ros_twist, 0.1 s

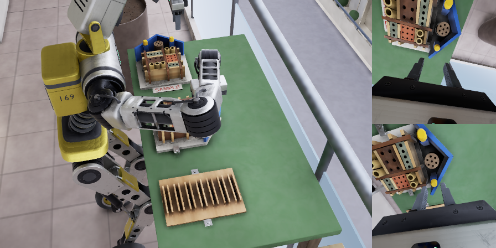R 373 -137 133, 0 0 -100, 100 -6 0, 33. L 381 329 171, 1 0 -100, 6 100 0, 49. Base. Camera 72 -1050 1112, 16 65 -74, 97 -25 -2

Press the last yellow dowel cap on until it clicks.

right_twist: {linear: {x: -0.033, y: 0.072, z: 0.215}, angular: {x: 0.02, y: -0.01, z: 0.00}}
right_gripper: {position: 0.073}
left_twist: {linear: {x: 0.000, y: 0.000, z: 0.000}, angular: {x: 0.00, y: 0.00, z: 0.00}}
left_gripper: {position: 0.049}
cmd_vel: {linear: {x: 0.000, y: 0.000}, angular: {z: 0.00}}
